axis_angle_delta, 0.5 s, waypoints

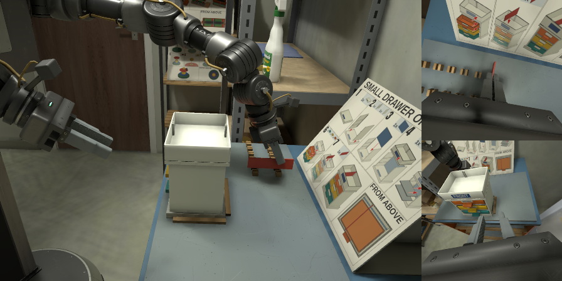R 545 -19 1064, 62 53 -59, 65 -76 0, 30. L 780 358 917, 40 20 -90, 45 -89 0, 2. Base. Camera 925 -363 1332, -39 80 -46, 89 46 4

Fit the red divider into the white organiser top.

right position: -0.1 0.0 0.0
left position: -9.2 -4.6 15.6; rotation: -0.24 -0.11 -0.97 10.3; gripper: 0.0
base: 0.0 0.0 0.0
